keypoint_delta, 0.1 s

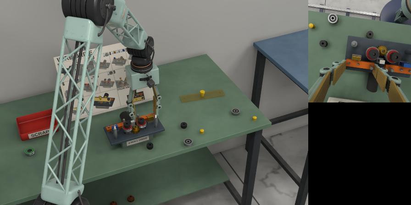R -85 1209 1484, 0 100 -1, -93 0 -37, 90. Base. Camera 1298, -2 61 79, 100 4 0

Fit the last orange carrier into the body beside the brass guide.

R500504500491500496509500504 B500500500
